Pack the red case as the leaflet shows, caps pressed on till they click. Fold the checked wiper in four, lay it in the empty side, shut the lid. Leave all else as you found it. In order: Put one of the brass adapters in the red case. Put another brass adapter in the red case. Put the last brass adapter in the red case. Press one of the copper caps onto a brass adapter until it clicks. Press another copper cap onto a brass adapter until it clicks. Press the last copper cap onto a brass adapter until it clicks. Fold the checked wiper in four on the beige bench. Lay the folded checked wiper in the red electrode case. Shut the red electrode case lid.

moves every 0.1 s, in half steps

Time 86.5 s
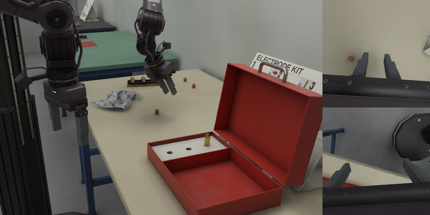C521 R443590434500600500430500571110e381493404 L505605562538590523565493424032e489493602

L467502593550568538500e496496520
L469500592547568541500e494498521
L467502593542566545500e497488518
L467500593538564546500e499482511
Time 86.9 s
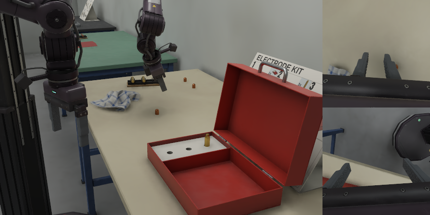C521 R443590434500600500430500571110e381493404 L498606583525588539513537408032e488491607

L467500593537560547500e497490518
L469500590533558548500e490504533
L467500591530556551500
L467500593525552551500e489500529
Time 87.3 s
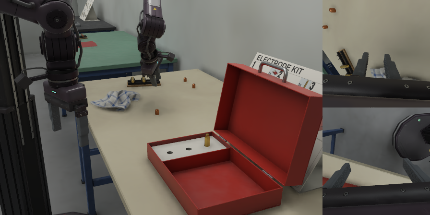C521 R443590434500600500430500571110e381493404 L491606603513584553456553427032e487490613

L469500592523548549500e483506539
L467500591518544549500e478508547
L468500588516542547500e476510544
L468502588515540546500e476510542
